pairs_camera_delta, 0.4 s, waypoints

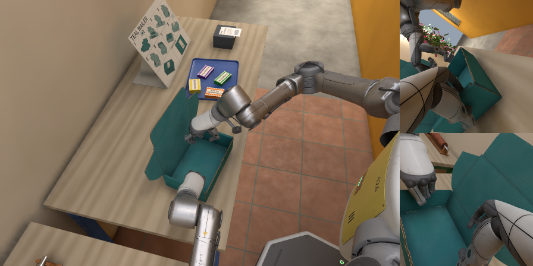R 9 32 1041, 3 55 84, -99 10 -4, 30, tips 14 18 122, 16 82 124, 7 47 80, -11 44 71. L -30 198 1000, -21 32 92, -40 83 -38, 3, tips 17 -37 122, 20 -62 122, 7 -50 66, -11 -46 60. Base. Camera 957, -3 -62 -78

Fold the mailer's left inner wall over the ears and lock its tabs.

R: position x=-43 y=+48 z=-37 rotation rx=-2.9 ry=-9.0 rz=-13.1 grip=-8 thumb thumb_x=+1 thumb_y=+4 thumb_z=+0 index index_x=+1 index_y=-6 index_z=+0 middle middle_x=+0 middle_y=+0 middle_z=+0 ring ring_x=+0 ring_y=-1 ring_z=+1 | L: position x=+1 y=+13 z=+17 rotation rx=-5.8 ry=-1.3 rz=+1.1 grip=-3 thumb thumb_x=+1 thumb_y=-17 thumb_z=-6 index index_x=+2 index_y=+10 index_z=-6 middle middle_x=+0 middle_y=+2 middle_z=+2 ring ring_x=+0 ring_y=+0 ring_z=+0 | base forward=+0 left=+0 turn_left=+0.0
